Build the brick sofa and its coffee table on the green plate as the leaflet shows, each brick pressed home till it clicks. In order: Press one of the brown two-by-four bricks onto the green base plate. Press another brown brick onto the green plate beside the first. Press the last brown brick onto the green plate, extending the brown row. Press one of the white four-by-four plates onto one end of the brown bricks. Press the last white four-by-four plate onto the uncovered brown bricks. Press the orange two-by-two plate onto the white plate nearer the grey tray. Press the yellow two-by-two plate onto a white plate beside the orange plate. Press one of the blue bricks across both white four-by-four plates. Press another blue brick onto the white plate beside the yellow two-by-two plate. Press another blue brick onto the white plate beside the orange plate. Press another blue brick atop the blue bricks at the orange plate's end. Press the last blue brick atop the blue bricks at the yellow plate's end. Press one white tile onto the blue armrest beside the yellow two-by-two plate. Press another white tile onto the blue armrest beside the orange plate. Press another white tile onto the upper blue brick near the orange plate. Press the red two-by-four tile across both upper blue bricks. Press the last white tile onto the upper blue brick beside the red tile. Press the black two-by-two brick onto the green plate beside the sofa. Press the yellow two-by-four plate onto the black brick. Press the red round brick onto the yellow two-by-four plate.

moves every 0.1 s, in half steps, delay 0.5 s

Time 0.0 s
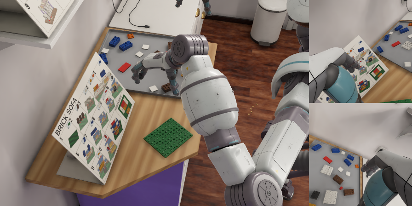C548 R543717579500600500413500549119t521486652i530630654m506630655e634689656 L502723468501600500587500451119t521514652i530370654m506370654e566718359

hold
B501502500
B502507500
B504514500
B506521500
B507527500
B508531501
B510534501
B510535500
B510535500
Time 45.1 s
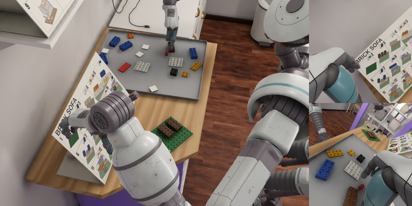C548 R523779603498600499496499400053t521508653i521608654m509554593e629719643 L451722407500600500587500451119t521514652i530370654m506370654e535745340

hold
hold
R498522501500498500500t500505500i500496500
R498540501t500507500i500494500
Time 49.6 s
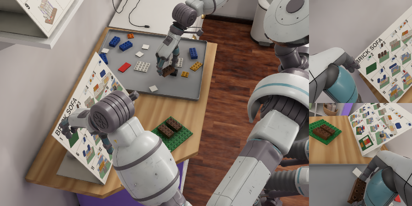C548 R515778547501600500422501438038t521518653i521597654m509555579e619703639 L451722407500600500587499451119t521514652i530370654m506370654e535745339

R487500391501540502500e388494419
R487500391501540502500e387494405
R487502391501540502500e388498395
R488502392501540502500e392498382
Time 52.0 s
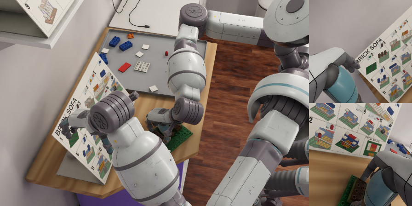C548 R504786461499600500430499572038t522518653i521597654m509555579e540718554 L451723407500600500587500451119t521514652i530370654m506370654e535745340

R499502503
R498504501
R498504501
R500504500
hold
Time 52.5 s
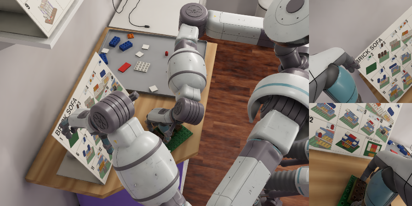C548 R504786462498600500429498571037t521518653i521597654m509555579e540718554 L451723407500600500587500451119t521514652i530370654m506370654e535745340

R501504502
hold
R498504501
hold
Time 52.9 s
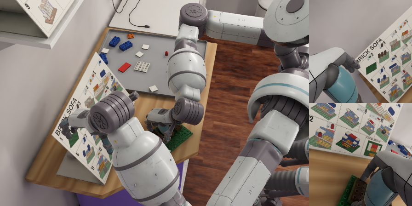C548 R504787462498600500429498571037t521518653i521597654m509555579e540718554 L451723407500600500587500451119t521514652i530370654m506370654e535745340

hold
R500510500t501513499i501487499m500500501
R500518500t502523497i503478497m500500502
R500524500t503531494i504470494m500500501e499504498
R500528500501500502500t503531494i504469494e499506498
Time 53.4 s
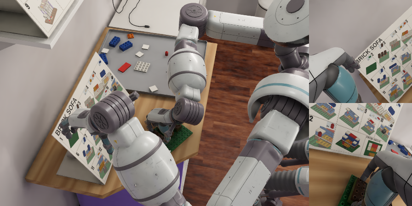C548 R504787462498600500429498571037t521518653i521597654m509555579e540719555 L452722407500600500587500451119t521514652i530370654m506370654e535745339

R500528500503500501500t503532494i505469493m500500499e499520498
R498530501503500501500e499532498
R498532501i505468493e499528494
hold
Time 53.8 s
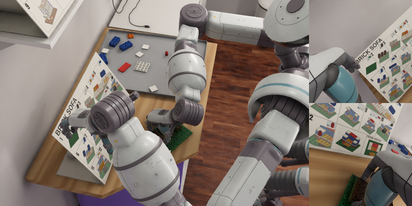C548 R504789462498600500429498571037t521519653i521596654m509555580e540719554 L452722407500600500587500451119t521514652i530370654m506370654e535745340

hold
hold
R500534500507498501500
R500536500509498500500
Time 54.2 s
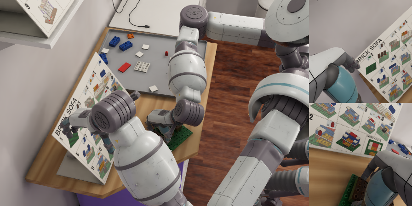C548 R504789462497600500429498571036t521519653i522596654m509555579e540721555 L452722407500600500587500451119t521514652i530370654m506370654e535745340

R497538499508500498500
R497540499508500498500
R500540500509500500500
hold
hold
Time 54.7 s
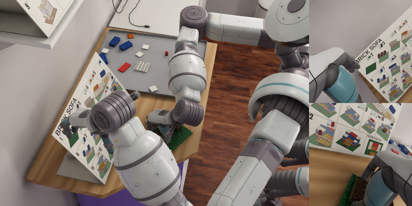C548 R504789462498600501429498570036t521519653i522596654m509555579e540722554 L452722407500600500587500451119t521514652i530370654m506370654e535745340

hold
R501522502t502524496i503476496
R501504502t501508499i501492499
R500498500t499500500i499500500
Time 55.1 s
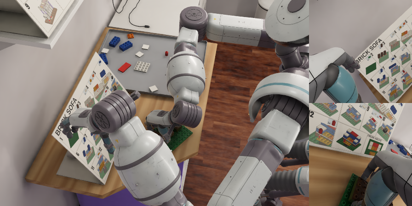C548 R504789462500600503430498571036t520519653i522597654m509555579e540722553 L452722407500600500587500451119t521514652i530370654m506370654e535745340

R500492500t499500500i500501500
R500482500t500499500
R500474500i500501500
R500474500t500498500i500502500e500478500
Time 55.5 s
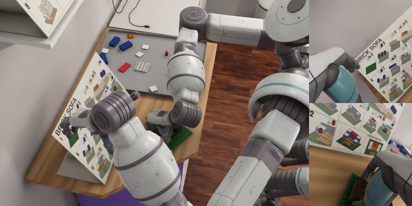C548 R504789462501600503430498571036t521519653i522596654m509555579e540722553 L452722407500600500587500451119t521514652i530370654m506370654e535745340

R500478500t500495500i500505500m500499504
R500486500m500500507
Rt501497500m500500507
Rm500500508
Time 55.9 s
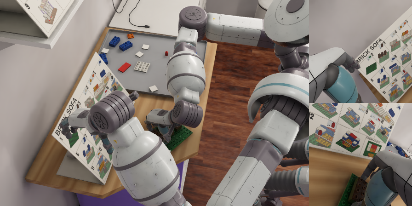C548 R504786462500600505429496571040t520517653i522599654m509555579e540721552 L452722407500600500587500451119t521514652i530370654m506370654e535745340

Rm500500507
Rt500503500i500498500m500500506
R502502499495502498500t500507500i500494500
R503502501490502499500t500510500i500491500
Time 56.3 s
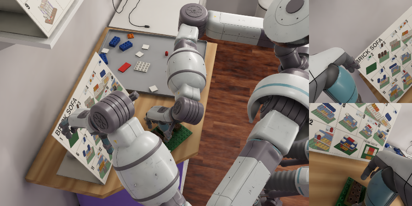C548 R504782462499600505429496571046t520513653i521603654m509555584e540717552 L451722407500600500587500451119t521514652i530370654m506370654e535745339

R503502501493502499500t500511500i500490500
R504500500t500510500i501489500
Rt500509500i501489500
Rt500508500i501489500
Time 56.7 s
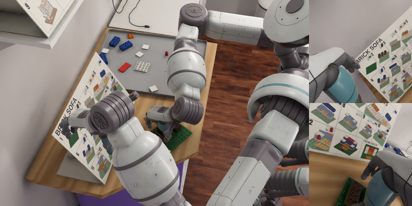C548 R504783462499600505429496571045t521513653i522603654m509555592e540717552 L451722407500600500587500451119t521514652i530370654m506370654e535745339

Rt500508500i501489500
Rt500509500i501489500
Rt500509500i501491500
Rt500510500i500496500
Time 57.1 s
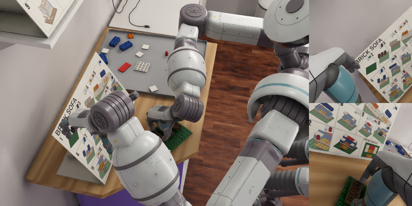C548 R505783462500600501430499572026t521526653i522590655m509555593e540719554 L451722407500600500587500451119t521514652i530370654m506370654e535745339

Rt500501500i500497500
Rt501509497i502488496m500500497
Rt500500501i500499500m499500500
Rt500501500i500499500
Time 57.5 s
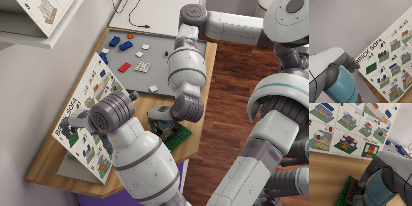C548 R505783462500600501430499572009t521536653i524577655m509555593e540719554 L451722407500600500587500451119t521514652i530370654m506370654e535745339

Rt501508498i501494498m500500499
Rt500500501i500502501m500500501
Rt500504499i500499499m501500500
R500502500t500509498i501494498m500500497
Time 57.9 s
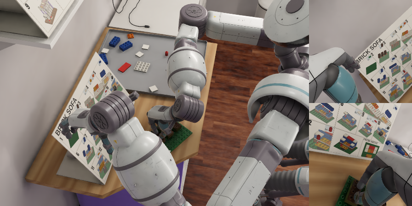C548 R505783462500600501430499572000t522544652i525568653m509555592e540719554 L451722407500600500587500451119t521514652i530370654m506370654e535745339

R500508500t499498500i499504501m500500501
R500516500m500500501
R500520500i499506502
R500524500t500497501
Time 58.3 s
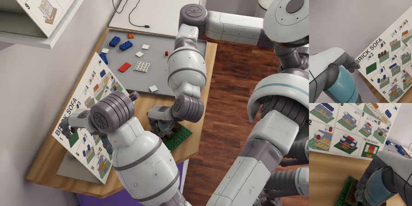C548 R505783462500600501430499572000t522546652i525568654m508555592e540719554 L451722407500600500587500451119t521514652i530370654m506370654e535745339

R499534498499500498500i499506502
R499540498i499507502
R502540499t500497501i498509503
Ri498511503
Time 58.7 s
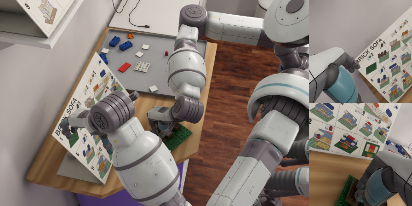C548 R504784462499600501430499572000t521546652i525568653m508555593e540720554 L452722407500600500587500451119t521514652i530370654m506370654e535745339

Ri498512504
Ri498514504
R503536496t500497501i497515504
R503522496t500496501i497516505e500506500
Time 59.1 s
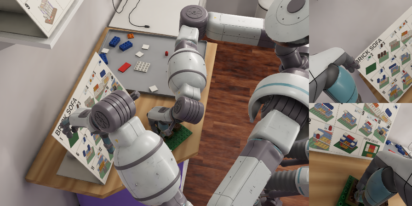C548 R504785462498600501431498572000t521545653i525566653m509555593e540721554 L452722407500600500587500451119t521514652i530370654m506370654e535745340

R501506497i497517505e501498502
R500504500i497517504e501498502
R499504503t500495502i498516503
R499502503t500499501i500500499
R499498503i500498499
R500494500i500496499
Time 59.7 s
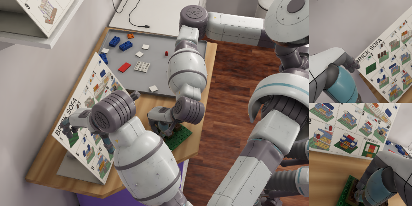C548 R505784462499600501430498572000t522546653i525568653m509555593e540720554 L452722407500600500587500451119t521514652i530370654m506370654e535745339

R500490500t500500499i501494499
R500492500t500501499i501495499
R500496500i501496499
hold
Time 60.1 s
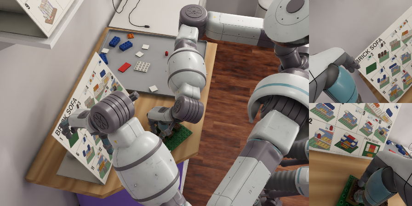C548 R505784462500600500430500572003t521543654i523580657m509555593e540720554 L452722407500600500587500451119t521514652i530370654m506370654e535745339

Ri500499500
hold
Rt500494502i499508502
Rt499477503i497527503
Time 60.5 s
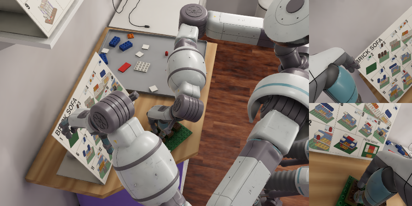C548 R505782462500600500430500572001t521543654i524574655m509555593e540719554 L451722407500600500587500451119t521514652i530370654m506370654e535745340

Rt499459502i497545500
Rt500453498i498547496
Rt501464495
Rt501480495i501515496
hold
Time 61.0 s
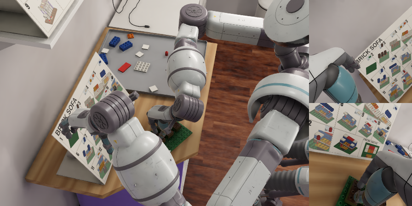C548 R505782462500600500430500572005t521540654i524577656m509555593e540719554 L451722407500600500587500451119t521514652i530370654m506370654e535745340

Rt500497499
hold
hold
hold
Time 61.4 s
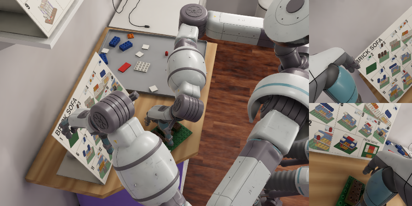C548 R505782462500600500430500572079t521491653i521627653m509555593e540719554 L451722407500600500587500451119t521514652i530370654m506370654e535745340

hold
R502496512500496500500t500509502i500490502
R505492525500492500500t500512502i500486502
R508490543500490500500t500514501i500485501
R511494560498488501500t500512500i500488500e522484572
R514496577498486501500t500510500i500495500e531474588
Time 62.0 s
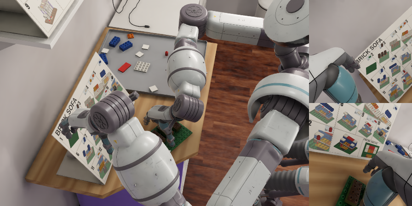C548 R505782462500600500430500572086t521486652i522630652m509555593e540719554 L451722407500600500587500451119t521514652i530370654m506370654e535745340

R516496590500484500500t499504500i499496500e542446598
R519494599501484497500t500502500e551444602
R520490608499486498500t500504500i500493500m500500499e562466614
R522492612499486498500t500501500i500499500m500499500e570486617
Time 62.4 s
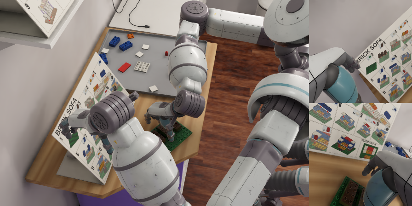C548 R506781466500600501427500568068t522497654i522616654m509555593e542718560 L451723407500600500587500451119t521514652i530370654m506370654e535745340

R521494614500486500500t500501500e579490616
R520494613500486500500m500500501e587488609
R520494613500486500500e596492609
R522494612499486498500e605506609
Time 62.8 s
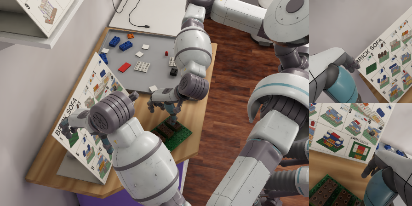C548 R509780484499600500420499560056t521505653i521609654m509555593e550709579 L451723407500600500587500451119t521514652i530370654m506370654e535745340

R523496614499486498500e612526605
R521496614500486500500e620518595
R522500616500486500500e625514583
R521496614500486500500e629506574
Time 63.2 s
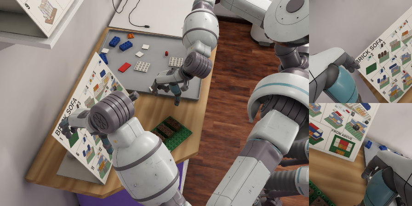C548 R513779508499600500414499551053t522507653i521608654m509554593e566706604 L451723407500600500587500451119t521514652i530370654m506370654e535745340

R523504614499486498500e631514566
R519498611500486500500e629506554
R520500608500486500500e626506544
R518504598500486500500e614512535
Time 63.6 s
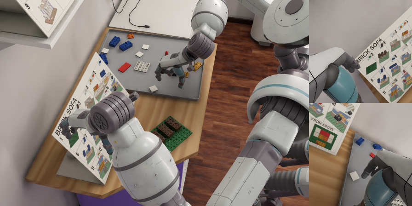C548 R518778531500600500409500542053t522507653i521608654m509554593e590709625 L451723407501600500587500451119t521514652i530370654m506370654e535746340

R517506587500486500500e603516527
R512512571500486500500e581516518
R509518557500488500500e561512511
R506522536500492500500
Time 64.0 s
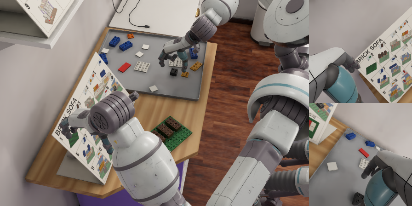C548 R523777555500600500405500532053t522507653i521608654m509554593e617710639 L451722407500600500587500451119t521514652i530370654m506370654e535745340

R504522519500494500500
R502518508
R499510503
R500506500
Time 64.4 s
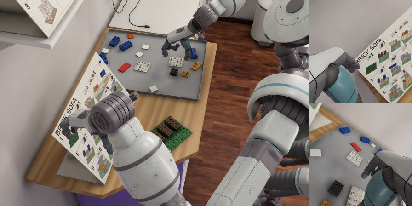C548 R526779573500600500402500522053t522507653i521608654m509554593e638713645 L452723407500600500587500451119t521514652i530370654m506370654e535745340

hold
hold
hold
R500518500t500503500i500495499
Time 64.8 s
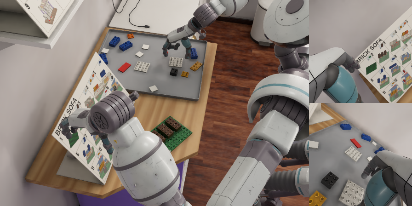C548 R527783578500600500401500517053t522507653i521608654m509554593e644716646 L451722407500600500587500451119t521514652i530370654m506370654e535745339

R500536500t500505500i500494497
R500538500t500505499i500494495
R500528500t500504497i501495492
R500518500t500505493i501496492
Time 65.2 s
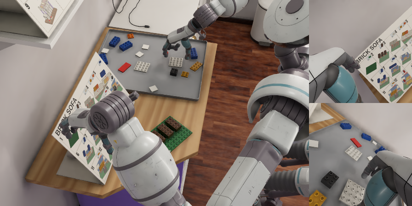C548 R527784579500600500401500517053t522507653i521608654m509554593e644716646 L451722407500600500587500451119t521514652i530370654m506370654e535745339

R499512498t500504493i501496492e501502502
R499512498t500503494i501496492
R500512500t501503493i502496492
R502512499500498500500t502505490i502496494
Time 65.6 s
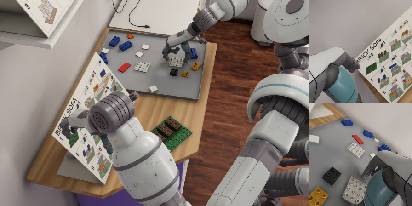C548 R527790579501600500401501517045t522512653i521601650m509554593e643719646 L451723407500600500587500451119t521514652i530370654m506370654e535745339

R500510500t502505491i501495497
Rt501505492i500495499
Rt500501501i500499500
Rt500503502i500497499m500500498
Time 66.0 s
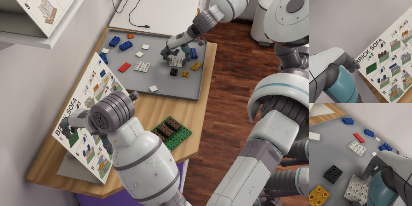C548 R527792578500600500401500517037t522517645i523595639m509554593e643720646 L451722407500600500587500451119t521514652i530370654m506370654e535745340

Rt500505502i501494498m500499496
R500496500t500506500
R500490500t500507498i501493498m500500496
R500480500m500500496
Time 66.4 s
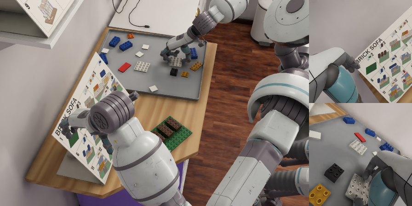C548 R527793578500600500401500516032t524521635i524592635m509554593e643721646 L451722407500600500587500451119t521514652i530370654m506370654e535745340

R500472500m500500496e505484502
R500468500m500500496e502480499
R500468500e505482502
R500474500m500500496e505488502
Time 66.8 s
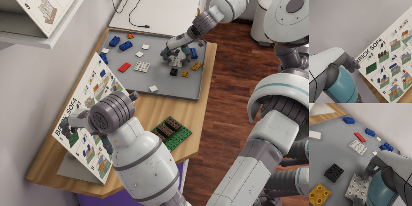C548 R527793578500600500401500516031t523521638i525592635m509554590e643721646 L451723407500600500587500451119t521514652i530370654m506370654e535745340

R500482500e503492501
Rm500500496
hold
R500498500
